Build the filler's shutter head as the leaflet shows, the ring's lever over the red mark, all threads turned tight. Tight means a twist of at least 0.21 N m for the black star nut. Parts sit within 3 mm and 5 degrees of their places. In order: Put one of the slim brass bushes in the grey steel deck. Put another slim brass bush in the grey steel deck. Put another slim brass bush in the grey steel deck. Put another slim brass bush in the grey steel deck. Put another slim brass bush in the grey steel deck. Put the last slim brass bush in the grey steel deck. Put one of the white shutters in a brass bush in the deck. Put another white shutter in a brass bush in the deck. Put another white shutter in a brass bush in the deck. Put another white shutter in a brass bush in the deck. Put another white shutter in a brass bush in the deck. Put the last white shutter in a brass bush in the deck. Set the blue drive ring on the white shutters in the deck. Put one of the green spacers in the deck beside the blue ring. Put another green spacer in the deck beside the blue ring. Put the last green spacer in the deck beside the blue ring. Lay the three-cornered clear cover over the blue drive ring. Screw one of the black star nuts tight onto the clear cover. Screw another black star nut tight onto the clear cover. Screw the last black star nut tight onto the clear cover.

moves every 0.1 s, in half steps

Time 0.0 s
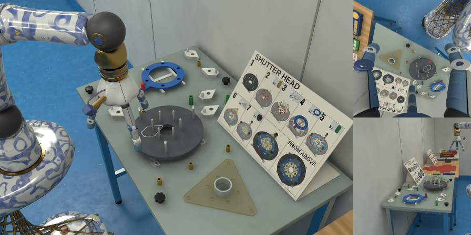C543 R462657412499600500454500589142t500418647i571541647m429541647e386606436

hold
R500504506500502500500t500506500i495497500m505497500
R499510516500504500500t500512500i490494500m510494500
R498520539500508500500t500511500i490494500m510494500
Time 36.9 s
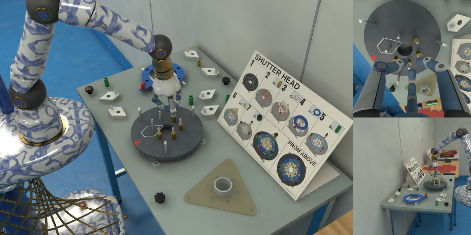C543 R485714487507600502597494475020t500482646i516509646m485509646e412610476

R590504584515506486500
R592508587516506484500
R592508587516506484500
R592506585516506484500
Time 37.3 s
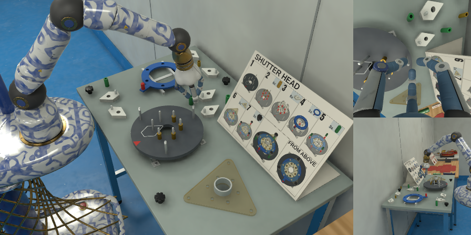C543 R508715507518598513594487469023t500481647i517510646m483510647e424618479

R592506585516506484500
R592508585516506484500
R592508585518506485500
R592508585518506485500
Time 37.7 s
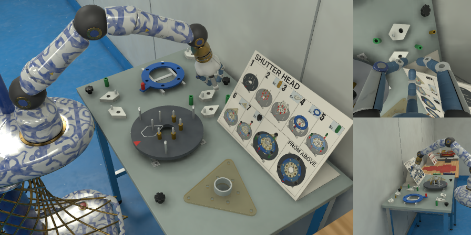C543 R525716523527594521592482464023t500481647i517510646m483510647e436629485

R590508584518506485500
R587510581516506484500
R576524569513504487500
R564540556512504489500
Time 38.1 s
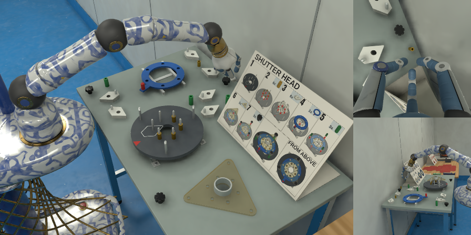C543 R545720541536588530588478459023t500481647i517510646m483510647e447645494

R545554538
R527560521
R515548511
R509530505
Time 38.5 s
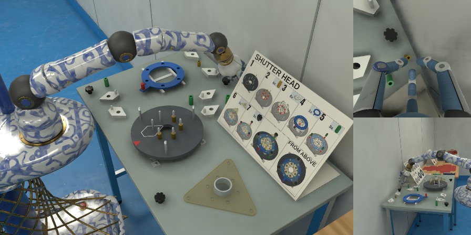C543 R550730546538587532587477457023t500481647i517510646m483510647e452657498

R501514503
R500504500
R500500500
hold
hold
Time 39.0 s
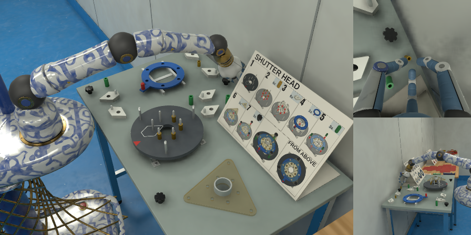C543 R550732546538587532587477457023t500481647i517510646m483510647e452659498

R501512503
R503526503
R505538504
R507540504
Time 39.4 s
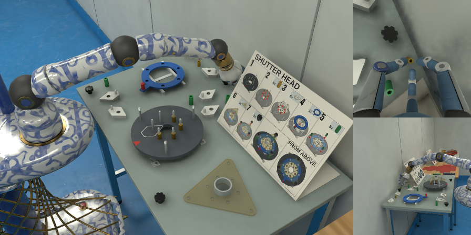C543 R551738547538587532587477457023t500481647i517510646m483510647e453662499

R506538506
R504532506t500503500i498499500m503498500
R505524504t500505500i496498500m505497500
R504518501t500505500
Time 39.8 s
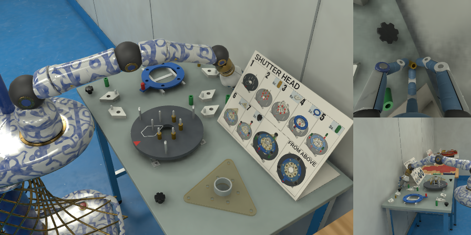C543 R553744548538587532587477457016t500484647i515509647m486508647e455668500

R502510501t500505500i496497500m505497500
Ri496497500m505497500
R499500502t500503498i497498498m504497498
Rt500506496i492496495m507495494
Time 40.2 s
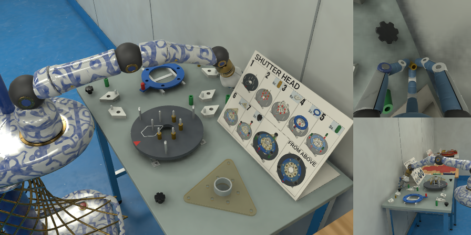C543 R553745548538587532587477457012t500486647i513507647m489507647e455669501

Rt500509495i489494493m511493492
Ri491495495
R500496500i493495496m509493495
R497484497
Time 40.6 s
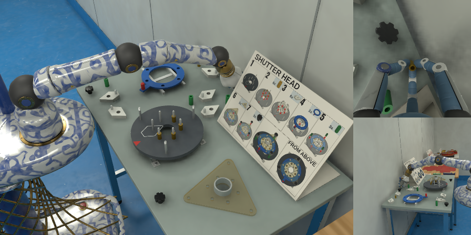C543 R553744548538587532587477457009t500487646i511507645m490507646e455670501

R492468493m508492495
R480440483
R465422472
R441424456499502504500e462386454
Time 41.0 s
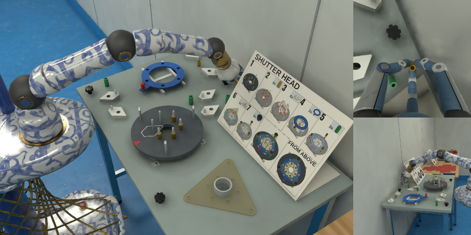C543 R547731544539586532587477457009t500487646i511507645m490507646e452656497

R421442445496504507500e451388450
R410458435495506509500
R405468431495506509500
R401472428495506509500
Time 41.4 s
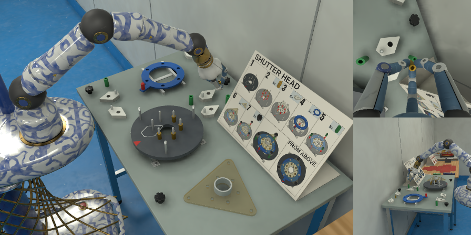C543 R528723530536589528586479454009t500487646i511507645m490507646e440633487

R401472430495504509500m508491495
R403472431495504509500
R403474431495506509500
R403474429494506511500
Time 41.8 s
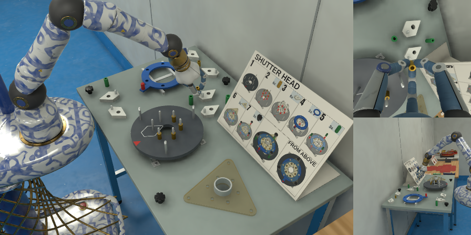C543 R507717515533591524585482451009t500486646i511507645m490506646e423617480

R403474429495506509500i494495497m508491494
R403472429495506509500
R403472431495506509500
R406474432495506509500
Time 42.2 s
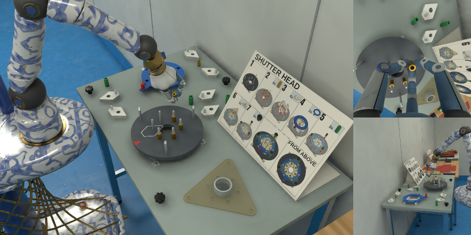C543 R486712500530593519583484447009t500486646i511506645m490506646e405607476

R412478436493506508500
R422484443493504508500
R436496452496504507500
R456520467
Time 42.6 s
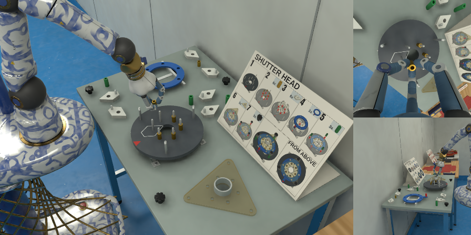C543 R471710489527595515582485445009t500486646i511506645m490506646e389603479

R473538479499502504500
R489536490
R495524496i495496497m507491494
R498512499
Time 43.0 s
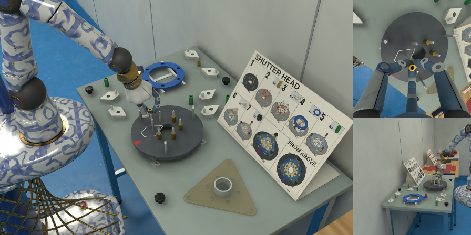C543 R468716487526595515582486444009t500486646i511506645m490506646e390603478

R500504500
hold
hold
R500500500
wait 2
Rt500510495i496496498
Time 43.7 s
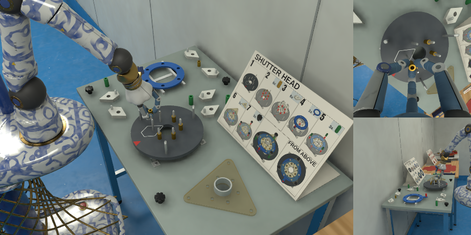C543 R468717487526596515582486444010t500486646i511506645m489506646e391603478

hold
R503502497505498510500
R506506496509496518500t500508496i498496498m506492496
R508510496506498513500t500507496i499497499m504494497
